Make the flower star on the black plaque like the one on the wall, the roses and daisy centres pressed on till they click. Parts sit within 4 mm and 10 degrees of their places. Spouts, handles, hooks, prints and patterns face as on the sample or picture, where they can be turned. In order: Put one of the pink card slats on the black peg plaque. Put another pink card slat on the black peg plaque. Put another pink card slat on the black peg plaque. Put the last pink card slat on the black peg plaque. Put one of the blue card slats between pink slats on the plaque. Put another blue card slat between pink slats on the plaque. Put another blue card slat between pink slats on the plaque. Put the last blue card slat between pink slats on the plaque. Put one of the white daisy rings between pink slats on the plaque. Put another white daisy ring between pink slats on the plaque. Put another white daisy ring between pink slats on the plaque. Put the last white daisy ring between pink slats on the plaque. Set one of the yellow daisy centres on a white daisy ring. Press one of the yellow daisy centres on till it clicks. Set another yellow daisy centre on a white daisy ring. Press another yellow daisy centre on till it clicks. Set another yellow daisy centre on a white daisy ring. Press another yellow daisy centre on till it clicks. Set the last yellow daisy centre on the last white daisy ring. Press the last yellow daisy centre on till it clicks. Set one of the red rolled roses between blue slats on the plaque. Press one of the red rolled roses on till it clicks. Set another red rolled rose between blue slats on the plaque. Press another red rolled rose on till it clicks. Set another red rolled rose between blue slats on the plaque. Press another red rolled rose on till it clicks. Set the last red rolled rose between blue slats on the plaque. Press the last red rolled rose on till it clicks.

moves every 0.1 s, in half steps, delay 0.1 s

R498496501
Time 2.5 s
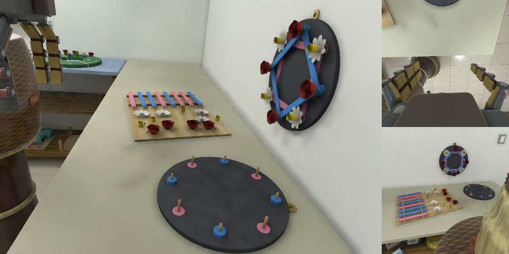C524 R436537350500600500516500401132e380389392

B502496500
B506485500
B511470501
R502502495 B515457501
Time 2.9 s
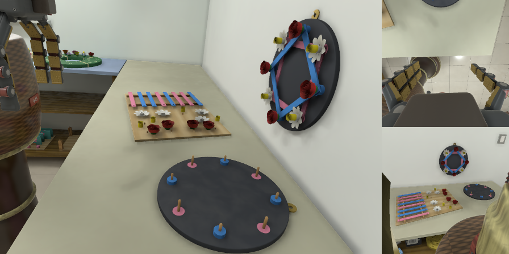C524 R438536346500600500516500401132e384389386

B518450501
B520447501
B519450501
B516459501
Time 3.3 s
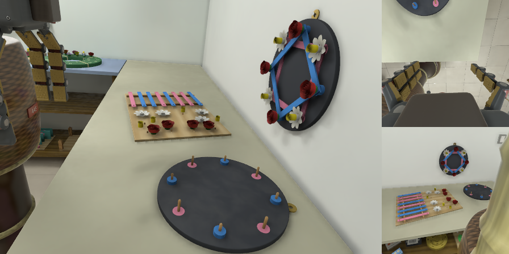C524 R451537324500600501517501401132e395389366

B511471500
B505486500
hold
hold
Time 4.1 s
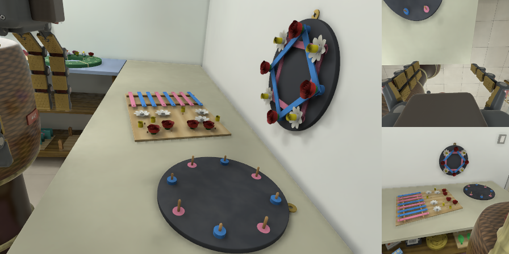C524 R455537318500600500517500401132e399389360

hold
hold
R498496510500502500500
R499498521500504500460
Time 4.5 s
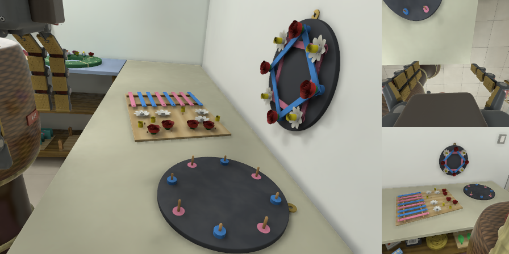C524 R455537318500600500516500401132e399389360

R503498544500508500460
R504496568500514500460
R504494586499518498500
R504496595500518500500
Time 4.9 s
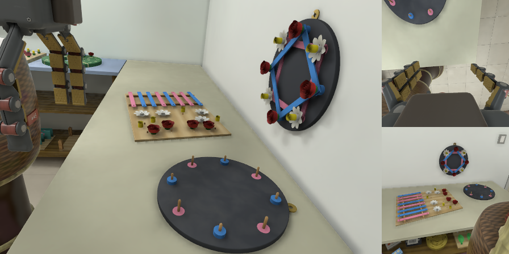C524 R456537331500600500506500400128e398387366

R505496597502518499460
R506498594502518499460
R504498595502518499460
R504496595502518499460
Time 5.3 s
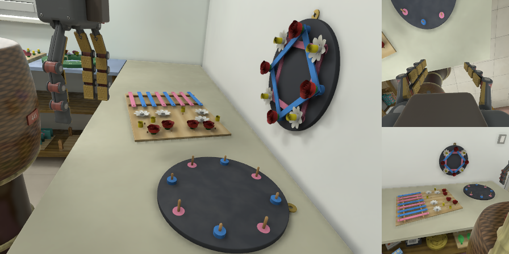C524 R457537349500600499494499400098e398385374

R507496596502520499460
R505498597502520499460
R505498597504520498460
R505496597504518498461
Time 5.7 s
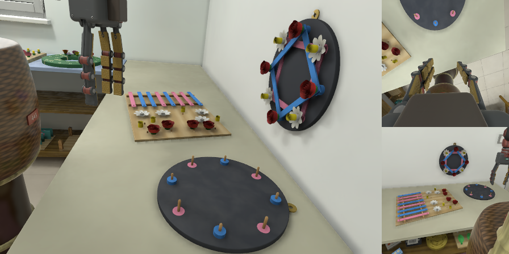C524 R459537372500600499478499402057e397384385

R505496597503518501500
R507498596503520501500
R508498593502520499500
R506498594502518499500
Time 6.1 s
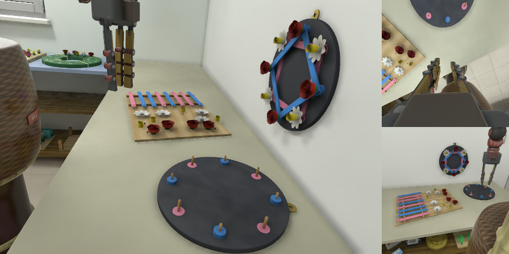C524 R460537389500600499466499406027e398383391

R507496596504518498500
R507496596504520498500
R506496594503520501500
R506498594503520501500
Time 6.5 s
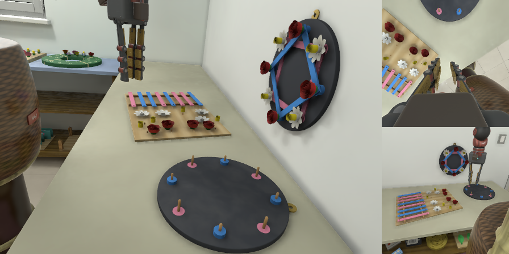C524 R461537412500600499451499413027e399384402

R508498593502520499500
R506498594502518499500
R506496594504518500500
R506498594504520500500
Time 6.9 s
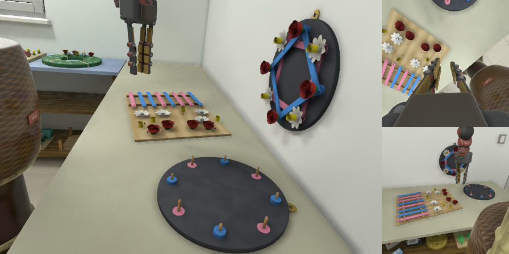C524 R463537433500600499440499420027e401386411

R508500593502520499500
R508506593502520499500
R508514593503520501500
R508526593503520501500
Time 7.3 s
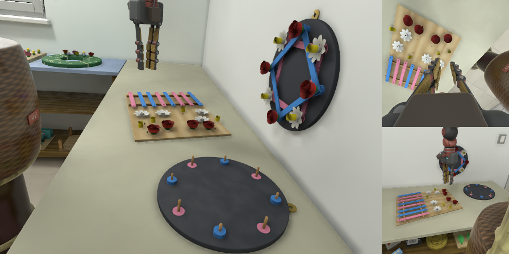C524 R464539453500600499428499430027e404390421

R508540593502518499500
R508550593504518498500
R507558591504520498500
R507560591502520499500
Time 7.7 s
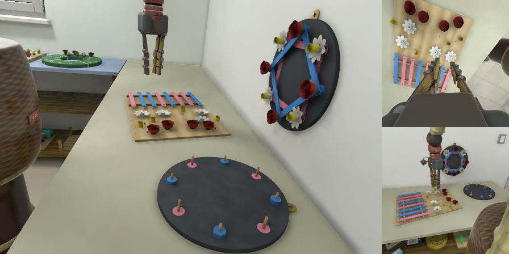C524 R466550473500600499419500441027e411399434

R505562592502520499500
R506562594504520498500
R507564591504518498500
R507562591502518499500
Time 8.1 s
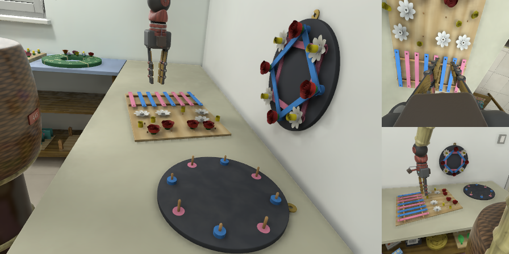C524 R467562491500600499412500452027e415409446

R507562591503520501500
R508558588504518498500
R507550573504516498500
R505536556504512498500
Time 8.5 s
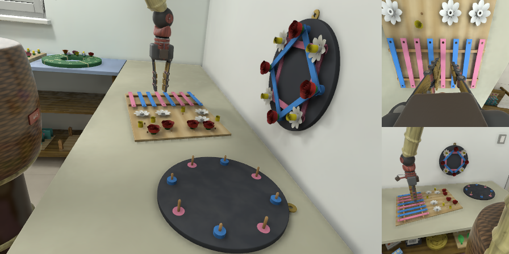C524 R469575510500600499407499464027e419425459

R503520532504508498500
R503506514
hold
hold
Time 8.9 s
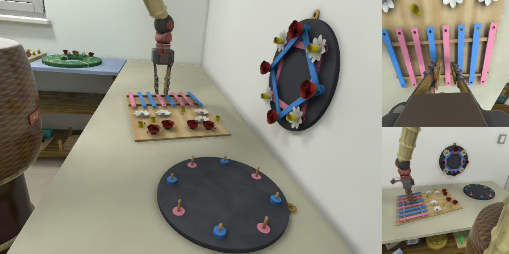C524 R469579517500600500405500469027e420432464

R499498498
R499498498500500500500
hold
hold
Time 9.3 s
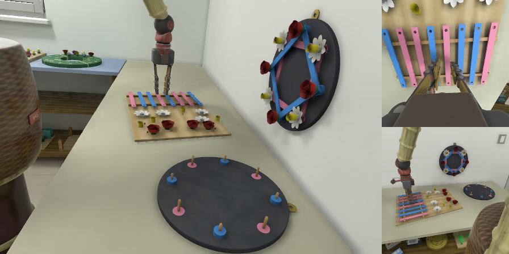C524 R469580517500600500405500469027e420433464

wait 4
R496494497
R495492496
hold
hold
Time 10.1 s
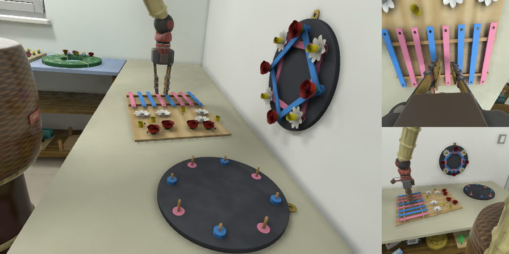C524 R469579517500600500405500469027e420432464

hold
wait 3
R495504491
R491516487
R492526489
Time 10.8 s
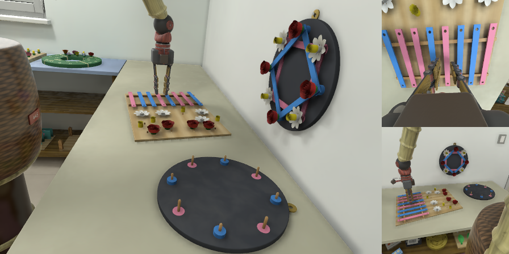C524 R468581515500600500405500469027e420433464

R497528495501500502485
R499522498
R499510498
hold
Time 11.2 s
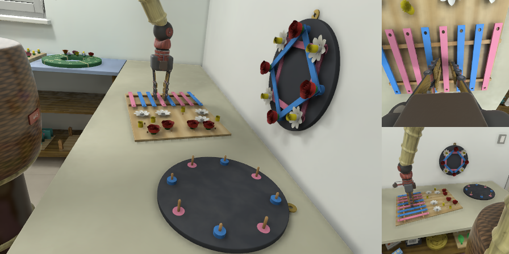C524 R468586515499600500405499469027e422436465

hold
hold
hold
hold
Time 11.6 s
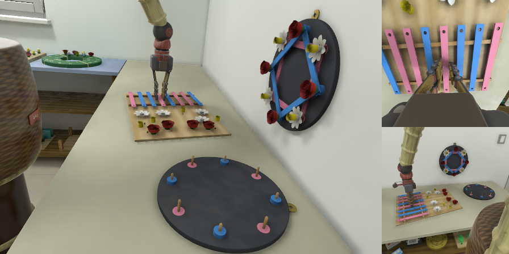C524 R468586515500600500405500469017e422436465

hold
hold
R499486498
R499474494
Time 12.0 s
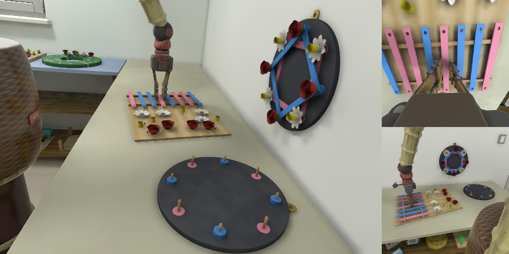C524 R468586515499600500405499469017e422436465

R506456481499496498500
R515446460500490500500
R528452433500484500500
R539470410500480500500
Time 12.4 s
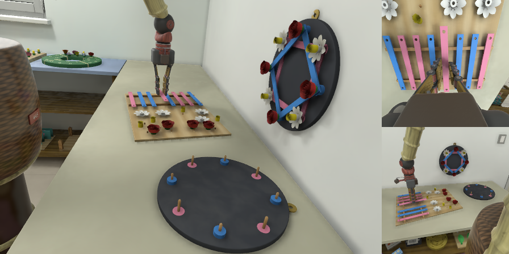C524 R472577507500600500407500463017e422428459

R542486399500476500500
R542494399498476501500
R543496401498476501500
R543496401497476499500
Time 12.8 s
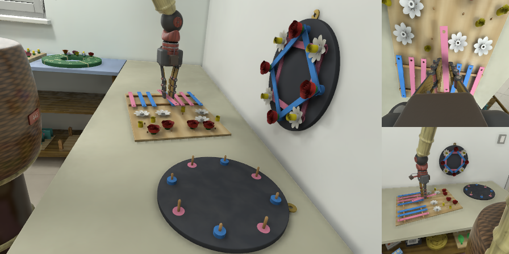C524 R481575486499600501415500447017e428424447

R544496398499476498500
R541496397499476498500
R541496397500476500500
R544496398497476499500
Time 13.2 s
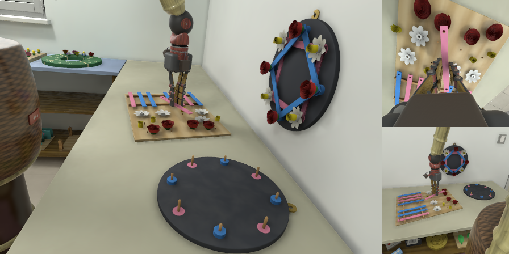C524 R490575468500600501425500434017e432423438

R545496400497476499500
R545496400499476498500
R544496398500476500500
R542496399500476500500
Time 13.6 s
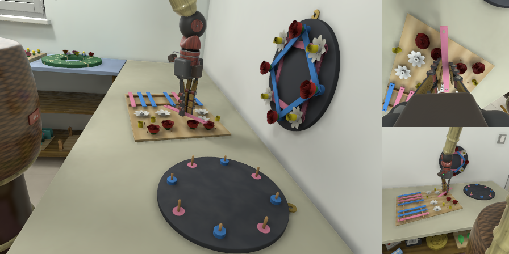C524 R501575444500600501439500420017e439423422

R542496399497476499500
R542496399497476499500
R542498399499476498500
R542498399500476500500
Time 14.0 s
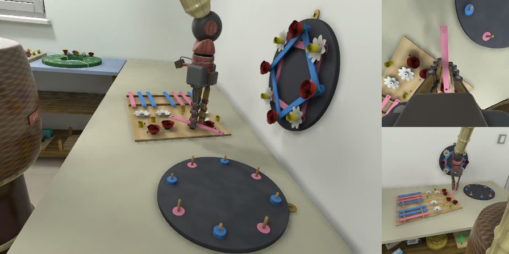C524 R511575423500600500455500411017e444425410

R544496398499478498500
R545496400499478498500
R542496399497476499500
R541498402497476499500
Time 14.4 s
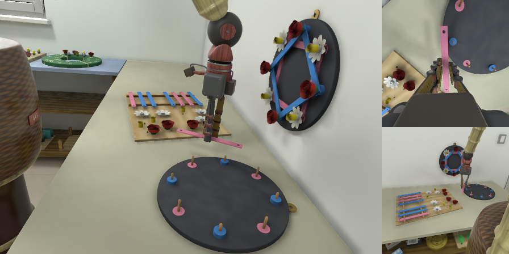C524 R519575404500600501469501405017e447428400

R538496413499480498500
R530498428500482500500
R517500455500488500500
R507504478
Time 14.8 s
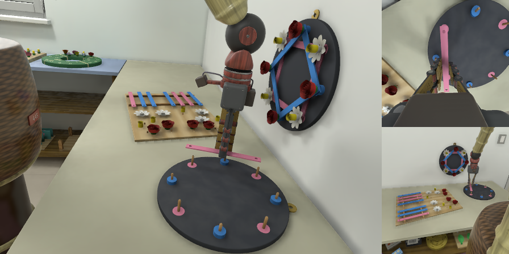C524 R528576386499600501483501401017e451434389

R500502496497498499500
hold
hold
R498496501
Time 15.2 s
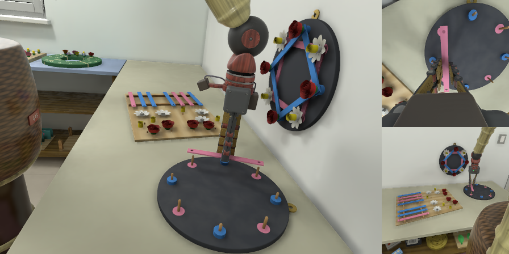C524 R528576385500600500484500401017e451435388

hold
hold
hold
R497496504
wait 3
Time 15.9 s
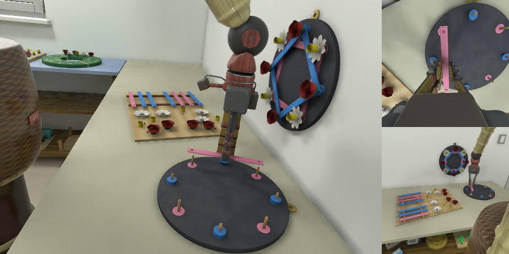C524 R528576385500600500484500401017e451435389

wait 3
R503504505
R506510508
R504514507
R502514504501500497500
R496514502
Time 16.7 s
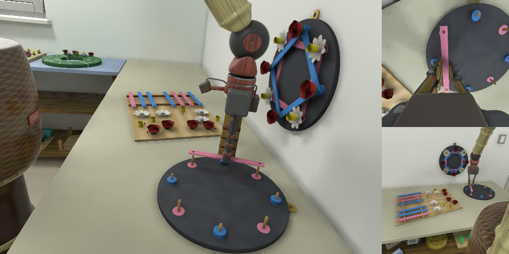C524 R529579386499600500484500401017e453438389

R496512502
R496508502
R496502500
R498498496
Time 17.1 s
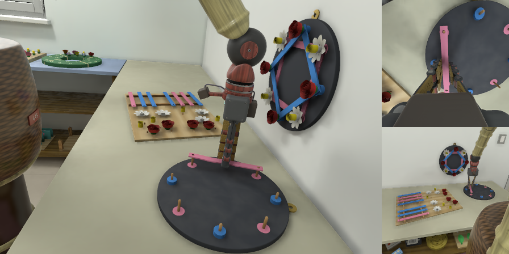C524 R529582387500600500484500401017e453439389

R500498496
R500500500
R499500503
hold
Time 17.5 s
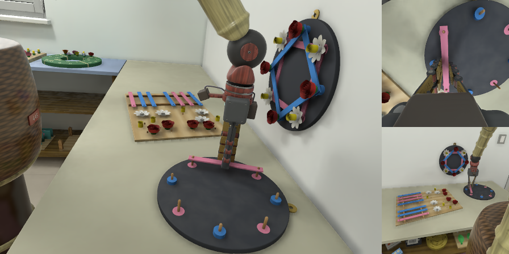C524 R529583386500600500484500401017e453440389

hold
hold
R496508500
R496518500500500500510
R498522501500500500505
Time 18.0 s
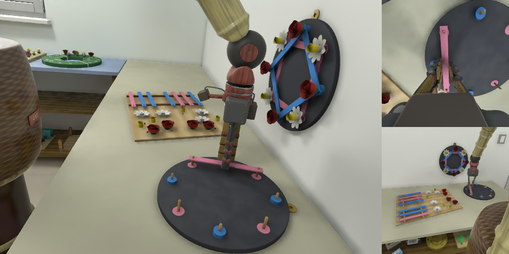C524 R529584386500600500484500401017e454441389

R500516500
R498508501
hold
hold
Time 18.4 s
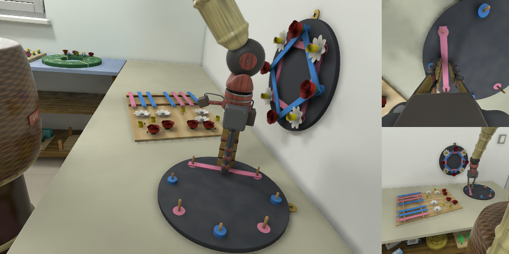C524 R529587386500600500484500401024e455443389

hold
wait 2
R496494500
R496480500
R496456505
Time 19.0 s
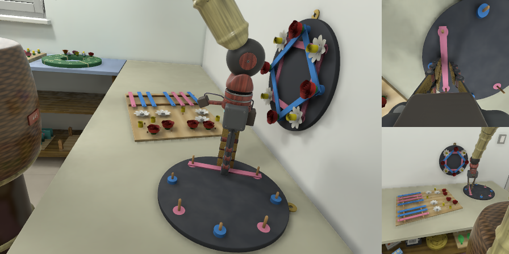C524 R529587386500600500484500401022e454442389

R495436512500502500505
R486440539500508500500
R476458567500516500500
R471478592500520500500
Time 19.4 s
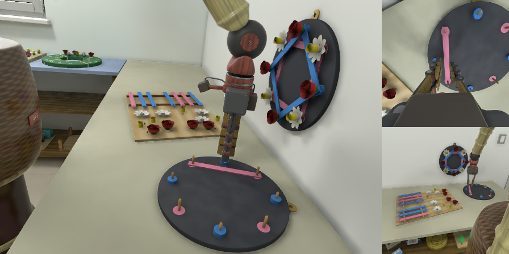C524 R528577390500600500482501402022e451435391

R470490606500524500500
R465498611501526502500
R467496610500526500500
R466496608500524500500
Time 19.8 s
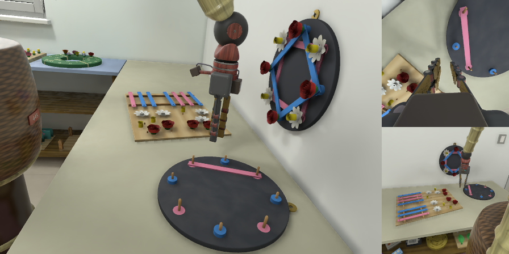C524 R521575414500600500463500407027e447429407

R468496607500524500500
R467496605503526501500
R465498606503526501500
R465498606503524501500
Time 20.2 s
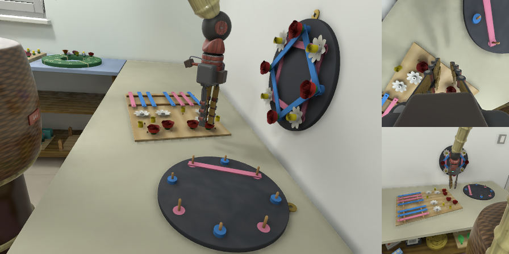C524 R514574437500600499446500416027e444428420

R468496607502524499500
R468496607502526499500
R467496605502526499500
R466498603503524501500
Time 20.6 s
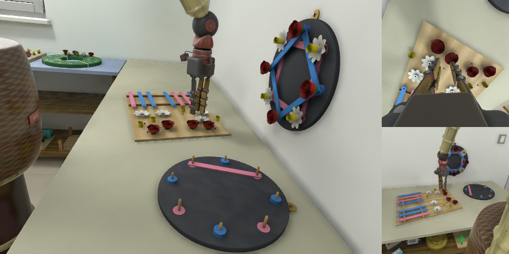C524 R507575461501600499432500427027e439429433

R467496605503524501500
R468496607501526502500
R468496607500526500500
R467496605502524499500
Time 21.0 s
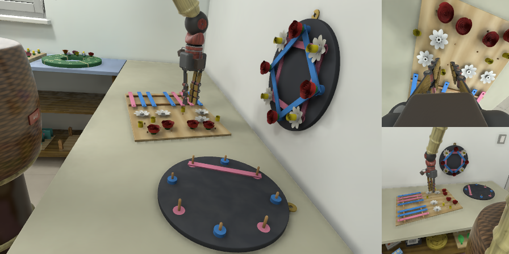C524 R500575484500600499419499441027e435432446

R465496606502524499500
R465496606502526499500
R469498604502526499500
R471508592503522501500
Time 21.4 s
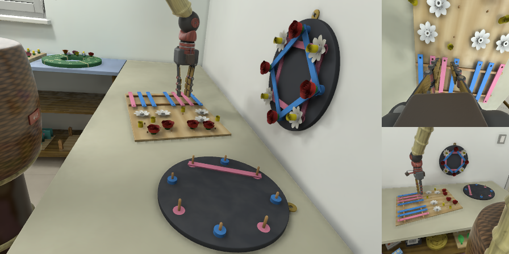C524 R493575507500600499410500457027e430437458

R476516578503518501500
R483516550502512499500
R490512523502506499500
R496504505
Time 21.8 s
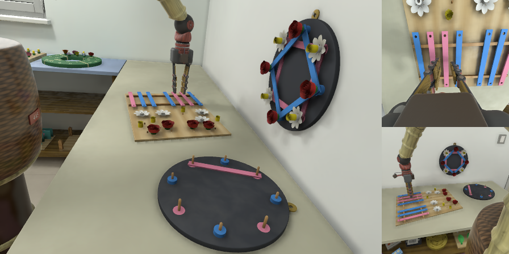C524 R489579522500600499405500468027e429444465

hold
hold
hold
R499496498
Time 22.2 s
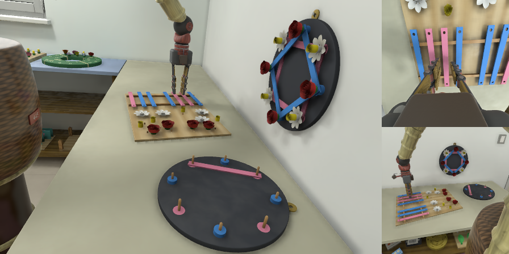C524 R489579522500600500405500468027e429444465

hold
R500494496
hold
hold
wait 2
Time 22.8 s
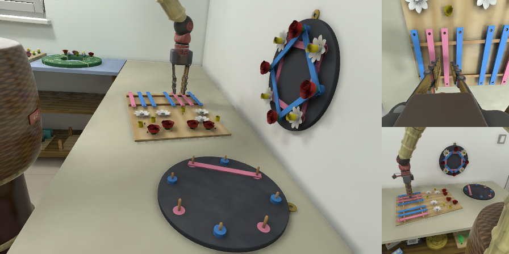C524 R489579522500600500405500468027e429444465

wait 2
R495506498
R492516497
R494526497
R499526498502500499485
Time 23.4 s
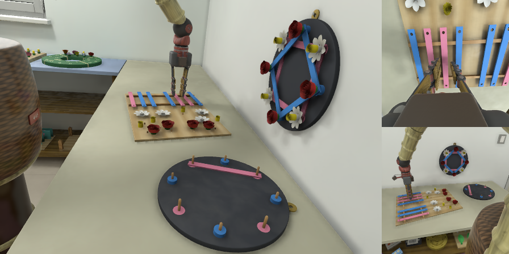C524 R488583522500600500405500468027e429446465

R499520498
R498508496
hold
R496496497
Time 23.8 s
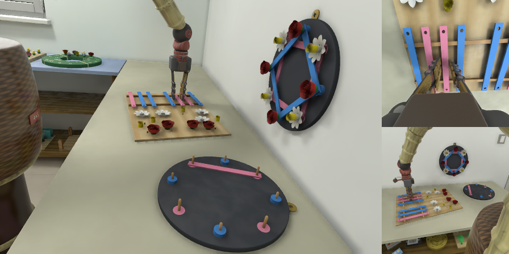C524 R488586522500600500405500468019e430448466

hold
hold
R499496498
hold
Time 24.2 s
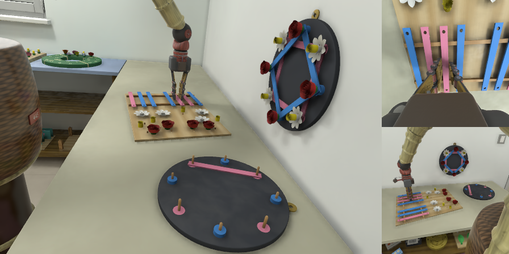C524 R488586522500600500405500468017e430448466

R499494498
R499484498
R499472494
R501456477500496500500
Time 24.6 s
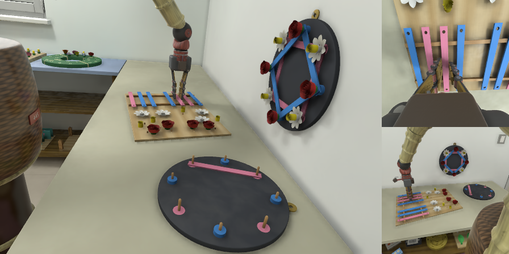C524 R488584522500600500405500468017e429446465

R504446453500492500500
R512452424500488500500
R516470401498484501500
R519488391498482501500
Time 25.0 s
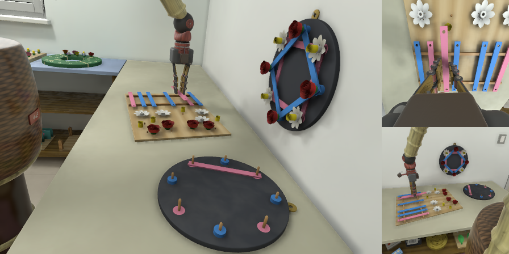C524 R490576510501600501407501462017e429437459

R519494391498480501500
R517496390498480501500
R517496390498482501500
R519496389500482500500
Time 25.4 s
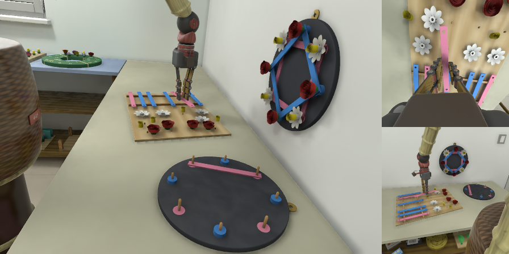C524 R495575484500600500415500448017e434429444

R518496387500480500500
R519496389499480498500
R519496389497482499500
R517498390498482501500
